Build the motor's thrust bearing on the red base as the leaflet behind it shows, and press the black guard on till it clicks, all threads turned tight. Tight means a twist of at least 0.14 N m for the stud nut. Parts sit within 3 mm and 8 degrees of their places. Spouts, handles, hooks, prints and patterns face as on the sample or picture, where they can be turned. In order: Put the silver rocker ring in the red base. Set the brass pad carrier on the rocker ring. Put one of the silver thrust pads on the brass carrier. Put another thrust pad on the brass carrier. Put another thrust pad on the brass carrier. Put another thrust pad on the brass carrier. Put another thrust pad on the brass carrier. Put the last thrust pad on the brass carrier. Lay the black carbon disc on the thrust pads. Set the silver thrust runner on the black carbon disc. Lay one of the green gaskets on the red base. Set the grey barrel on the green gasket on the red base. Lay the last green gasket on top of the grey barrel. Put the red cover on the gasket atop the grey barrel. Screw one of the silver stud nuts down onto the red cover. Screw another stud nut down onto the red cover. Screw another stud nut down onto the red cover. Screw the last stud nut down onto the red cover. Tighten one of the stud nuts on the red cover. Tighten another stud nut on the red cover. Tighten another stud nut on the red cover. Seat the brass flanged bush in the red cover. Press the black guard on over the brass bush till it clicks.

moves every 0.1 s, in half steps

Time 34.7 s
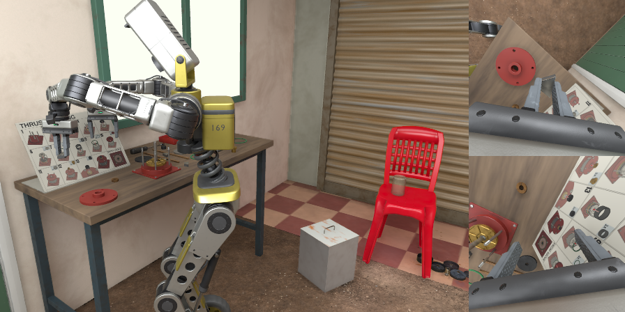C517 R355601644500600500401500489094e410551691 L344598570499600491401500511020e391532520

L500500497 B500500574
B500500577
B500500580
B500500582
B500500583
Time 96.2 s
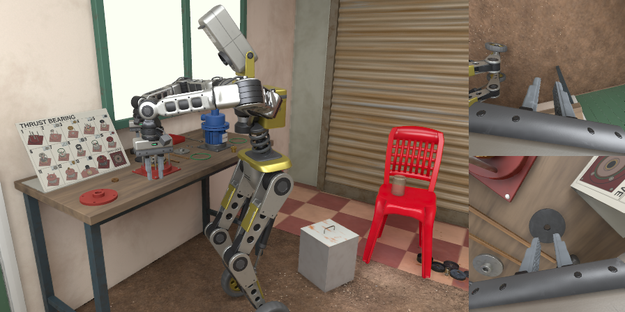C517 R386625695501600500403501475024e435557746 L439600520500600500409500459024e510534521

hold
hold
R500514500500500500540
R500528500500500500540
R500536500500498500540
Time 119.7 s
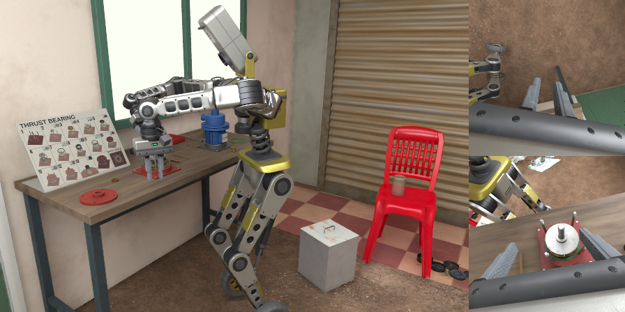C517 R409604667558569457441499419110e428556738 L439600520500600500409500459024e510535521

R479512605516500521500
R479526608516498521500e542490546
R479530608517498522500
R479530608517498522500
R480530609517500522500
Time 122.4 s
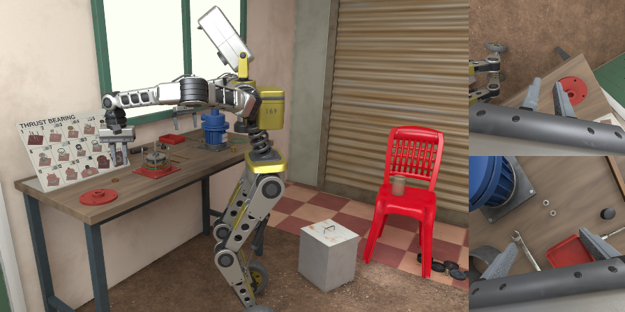C517 R435620771513597480417500444110e499554775 L399600558501600500400501494024e466534533

B500500441
L501502499 B500500451
R499500499 B500500464
L500500497 B500500479
R497500500 L500500497
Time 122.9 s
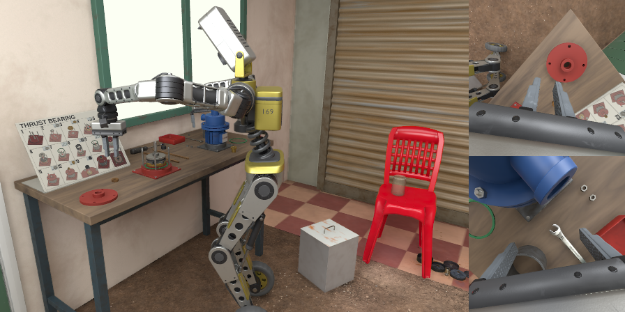C517 R456620783509597478409500459110e520554777 L387600578501600500401501510024e449534544

R496500498 L502500496
hold
hold
hold
R511500533508500503500 L500500500
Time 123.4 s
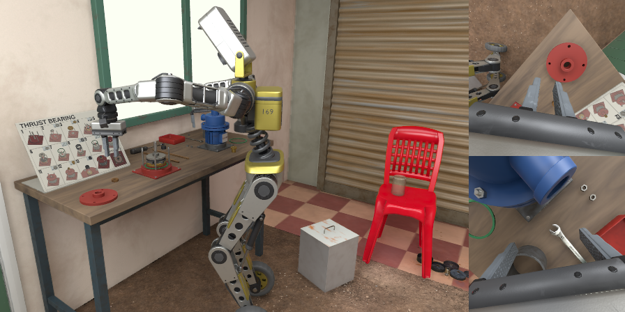C517 R456620783510597479409500458110e519554777 L387600578500600500401500510024e449534543

R524500565515500508500
R532500589519500509500
R533500597522500510500
R531500588522500510500
R525500569518500508500
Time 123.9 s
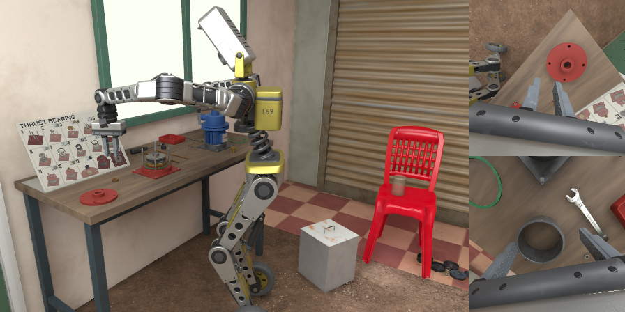C517 R463620804502600495409500458110e527554776 L387600578500600500401500510024e449534543

R514498539
R505500514504500502500
R500500500
hold
R499504499
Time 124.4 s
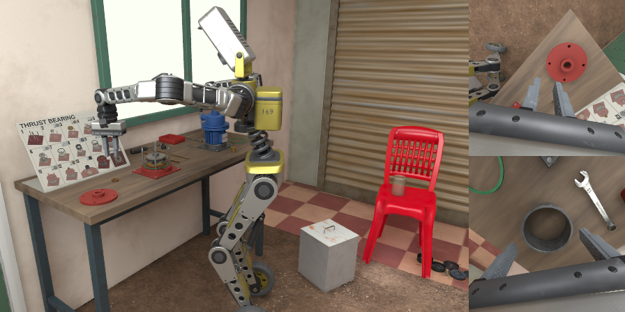C517 R465620809500600500409500458110e528553776 L387600578500600500401500510024e449534543

R500524497
R500544497
R500548497
R499544499
R500534500
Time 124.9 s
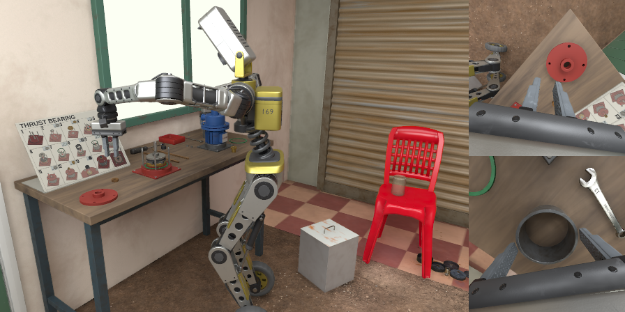C517 R465629808500600500409500458110e526554776 L387600578500600500401500510024e449534543

R500524500
R500512500
R500504500
hold
hold
R500500500500500497484
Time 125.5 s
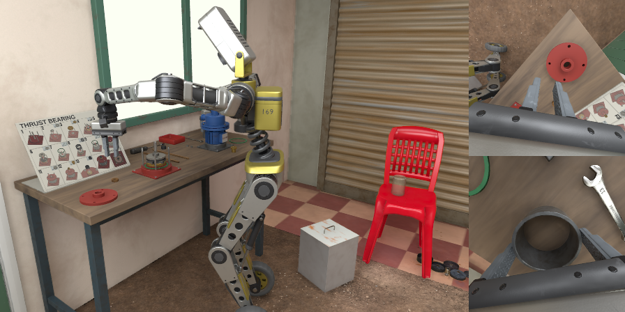C517 R465633808500600500409500458110e525554776 L387600578500600500401500510024e449534543

hold
R499500501500500500500
hold
hold
hold
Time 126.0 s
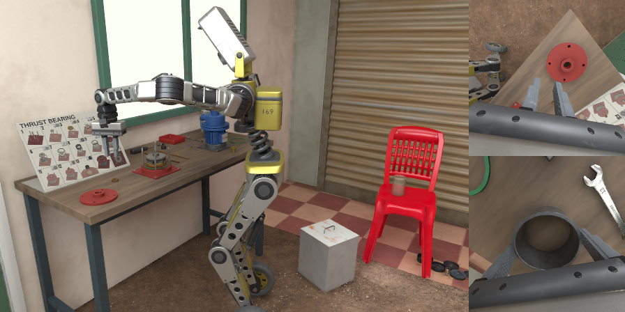C517 R465633808500600500409500458107e525554776 L387600578500600500401500510024e449534543

R492468494
R484436482
R465424459501498501500
R448430436500496500500
R432446421500494500500
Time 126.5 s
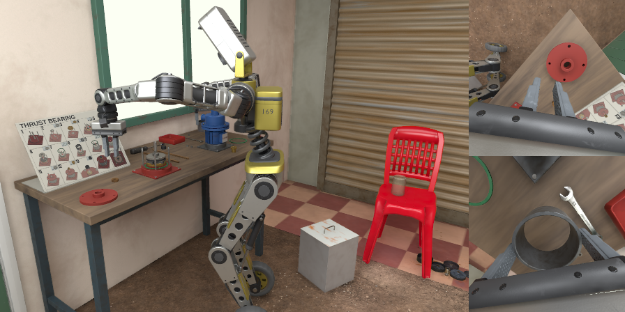C517 R456619799501600500410501456107e525553776 L387600578500600500401501510024e449534543

R428462417
R429474413499496501500
R429476413499496501500
R429476413499494501500
R431474414500494500500e432496497 Le499500501
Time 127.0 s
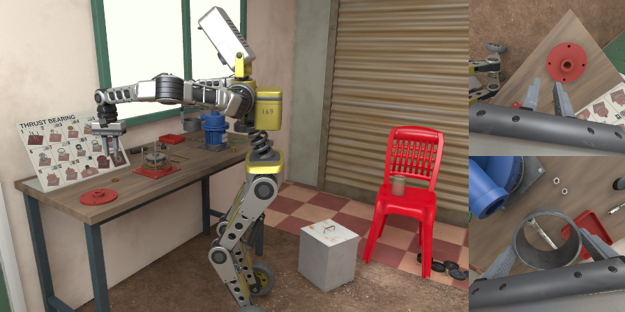C517 R438613776500600500412500453107e511554777 L387600578501600500401501510024e449534543

R434474412500496500500e430492494
R435474410501496501500e428492489
R441476405500494500500e428496486
R445474404499494501500e429492481
R451474401499496501500e429492478
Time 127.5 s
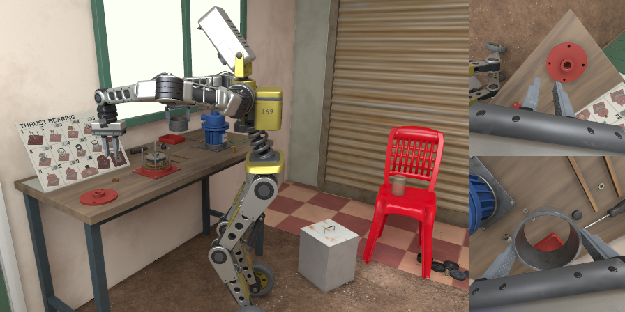C517 R422607751500600500414500449107e492553774 L387600578501600500401501510024e449534543

R454474399500496500500e431492474
R460476396500494500500e428492468
R466476396500494500500e434486465
R471474394499494501500
R477472391
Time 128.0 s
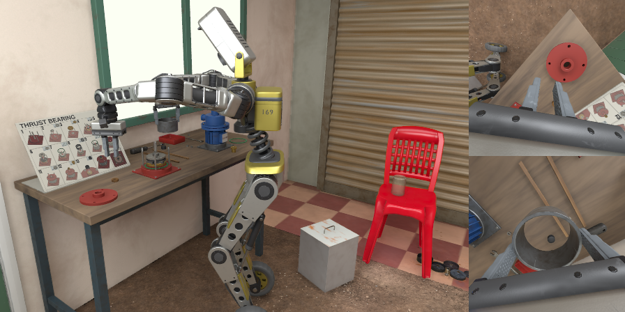C517 R412601723500600500416500445107e473550765 L387600578500600500401501510024e449535543

R483472392500496500500
R489474392500494500500
R493476391
R497476389499496501500
R500476390499494501500
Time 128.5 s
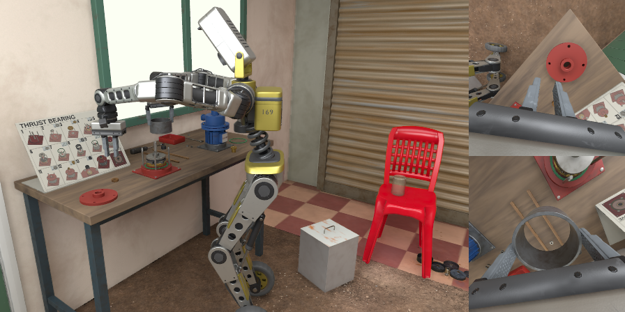C517 R410596694500600500419500442107e457547751 L387600578500600500401501510024e449535543

R501476388
R501474388500496500500e454480425
R503476390500494500500e456476416
R501482391
R502490395500496500500
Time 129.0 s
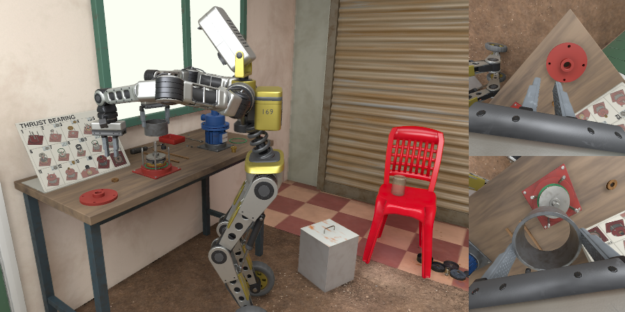C517 R410591665501600500421501439107e445543730 L387600578501600500401501510024e449534543

R500506416
R501520445500498503500
R500518476499498501500
R502504493
hold
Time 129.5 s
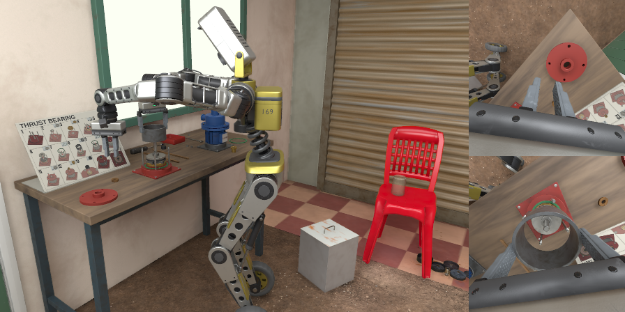C517 R410595654500600500422500437107e442544719 L387600578501600500401501510024e449534543

hold
R503522500
R504546499501500501500
R504548499
R501532499
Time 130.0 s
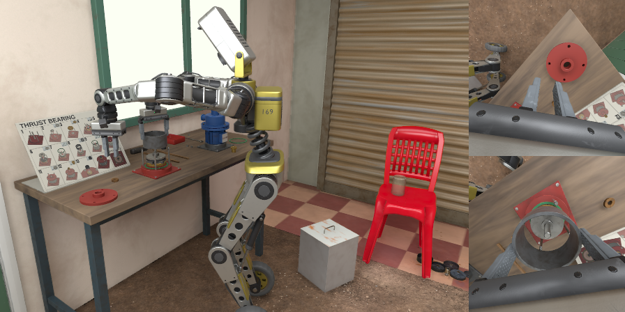C517 R411603654499600500422500437107e441548720 L387600578501600500401501510024e449534543

R500530500
R500536500
R500550500
R501560499
R501562499
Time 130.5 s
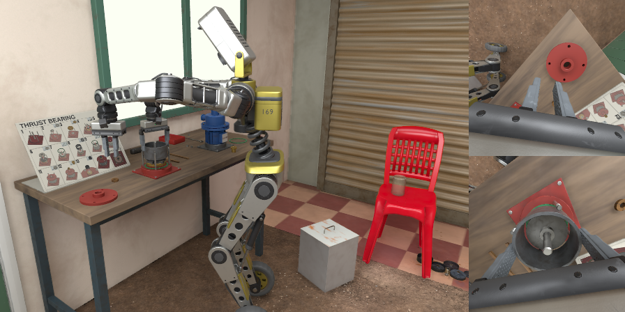C517 R411617654500600500422500437107e441555719 L387600578501600500401501510024e449534543

R500556500
R500538500
R500520500
hold
R500498500
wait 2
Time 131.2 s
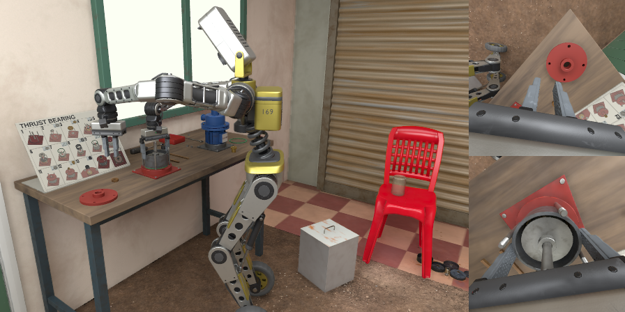C517 R411625654500600500422500437107e441560719 L387600578500600500401501510024e449534543

R500502500500500500510
hold
hold
R501500501
hold
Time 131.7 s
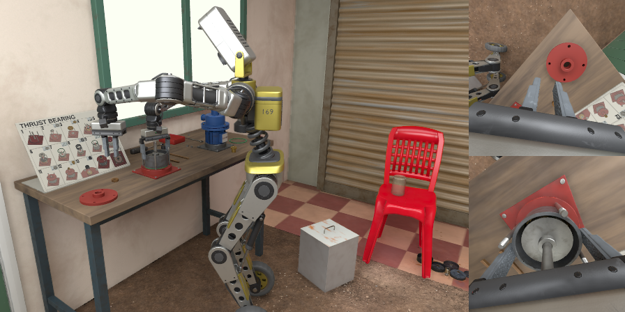C517 R411625654500600500422500437110e441560719 L387600578500600500401500510024e449534543

hold
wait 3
R501468501
R505436506
R513416518500502500500
R523418531
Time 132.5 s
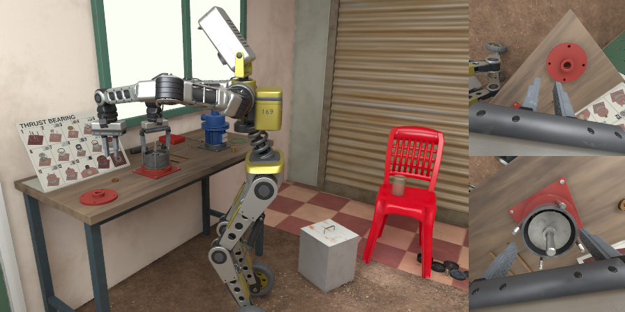C517 R412614656500600500422500438110e442554721 L387600578500600500401500510024e449534543

R534426550500502500500
R546438563500504500500
R554450575
R560462581501504499500
R561468585501504499500
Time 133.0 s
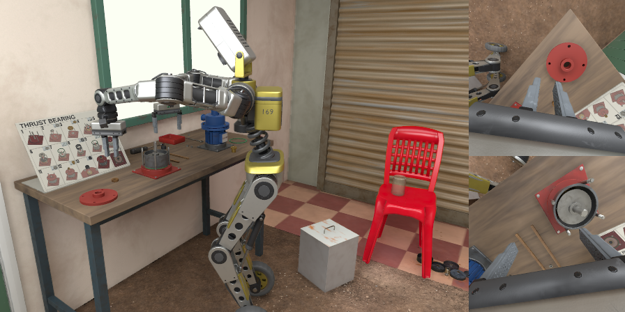C517 R425598673499600500420499440110e450546740 L387600578501600500401501510024e449534543

R562470584501506499500e560482581
R561470585
R562472587500504497500
R562472587500504497500
R564470585501506499500
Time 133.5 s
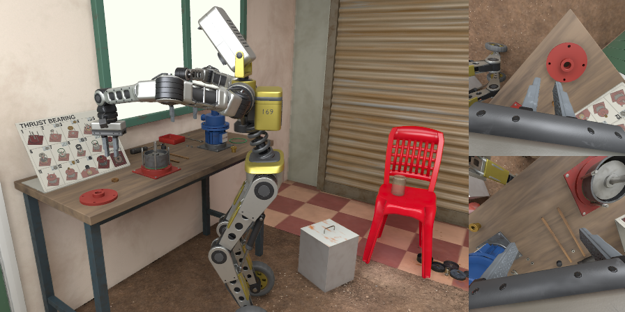C517 R441590695500600500418500443110e469544761 L387600578501600500401501510024e449534543

R564470585500506500500
R562470587
R562470587500504497500
R562472587501506499500
R562474587
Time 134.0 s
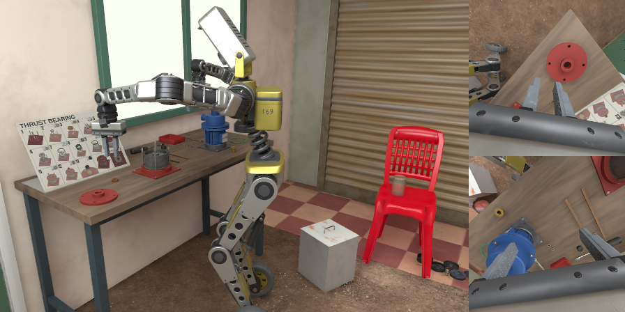C517 R458582718499600500415499447110e497546775 L387600578501600500401501510024e449534543

R562474587501504499500
R563478588500504497500
R562482587500506497500
R558486582
R554490575500504500500e604510478 Le501500499
